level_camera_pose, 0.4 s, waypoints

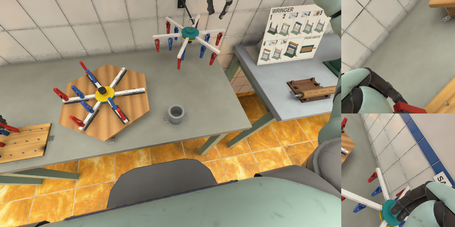R 158 236 513, 0 100 0, -71 0 70, 26, tips 13 20 105, 18 59 105, 3 59 105. L -652 503 215, 0 100 0, 19 0 -98, 1, tips 13 -28 104, 15 -48 105, 6 -37 53. Base. Camera 588, 2 88 48, 100 -2 0
R539559378500600500429500570026t500500500i500500500m500500500 L337626304500600500519500402001t500500500i500500500m500500500 B500500500

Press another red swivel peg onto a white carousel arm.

R540559378500600500428500569025 L353612309500600500519500402000t503486496i501513494
